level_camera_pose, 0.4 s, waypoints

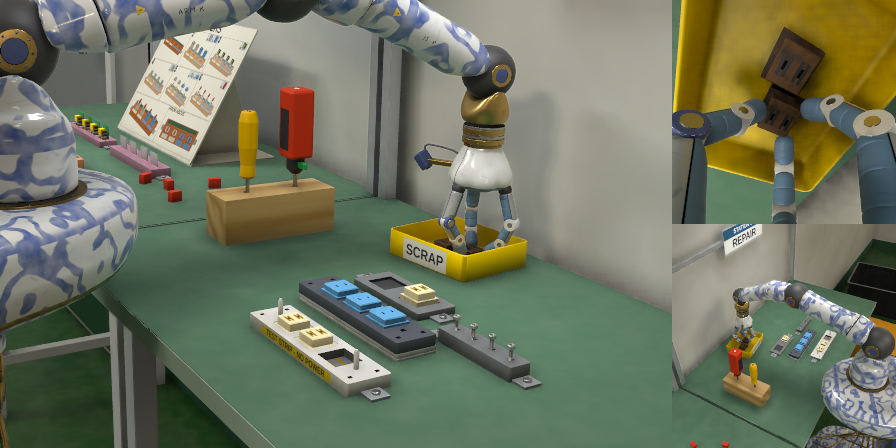R 214 439 1392, -1 100 0, 86 1 52, 31, tips 0 -25 146, 22 11 146, -19 11 145. Base. Camera 467, 1 28 96, 100 -3 0
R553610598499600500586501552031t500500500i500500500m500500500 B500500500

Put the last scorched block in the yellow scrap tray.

R553610598499600500586501552042t500496500i504502500m495503500
